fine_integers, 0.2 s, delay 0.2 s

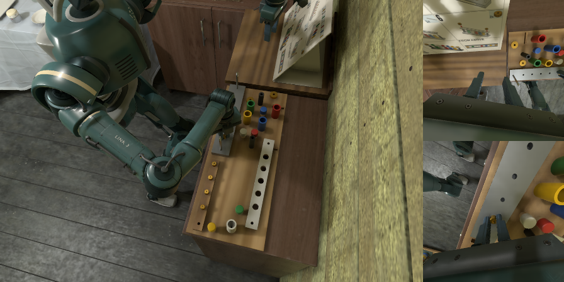R 407 -63 42, 0 0 -100, 80 60 0, 14. L 505 267 232, 0 -1 -100, -29 -96 1, 42. Base. Camera 543 -554 917, -18 46 -87, 97 24 -7
40711,-6269,4210,-13977,-28092,48,1437,50539,26750,23164,31001,-4612,7,4184,0,0,0

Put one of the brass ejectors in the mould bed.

40712,-6268,4110,-13979,-28087,60,2537,50554,26749,23146,31000,-4614,2,4184,-7,5,0
